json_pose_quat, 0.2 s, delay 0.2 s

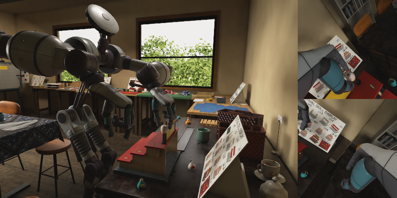R 600 -660 290, 0 0 -100, 100 0 0, 19, tips 21 31 153, 22 86 155, 9 54 92. L 680 -387 254, 6 -1 -100, -91 41 -6, 23, tips 21 -28 153, 22 -89 155, 9 -54 93. Base. Camera 901 -1201 496, -34 93 -15, 94 34 1
{"right": {"position": [0.600, -0.660, 0.290], "rotation": [0.002, -0.707, -0.707, 0.000], "gripper": 0.019, "thumb": [0.021, 0.031, 0.153], "index": [0.022, 0.086, 0.155], "middle": [0.009, 0.054, 0.092]}, "left": {"position": [0.680, -0.387, 0.254], "rotation": [0.024, -0.544, 0.839, -0.020], "gripper": 0.023, "thumb": [0.021, -0.028, 0.153], "index": [0.022, -0.089, 0.155], "middle": [0.009, -0.054, 0.093]}, "base": [0.000, 0.000, 0.000]}

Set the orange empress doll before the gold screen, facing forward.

{"right": {"index": [0.022, 0.085, 0.155]}, "left": {"position": [0.677, -0.315, 0.303], "rotation": [0.024, -0.573, 0.819, -0.017], "gripper": 0.024}}
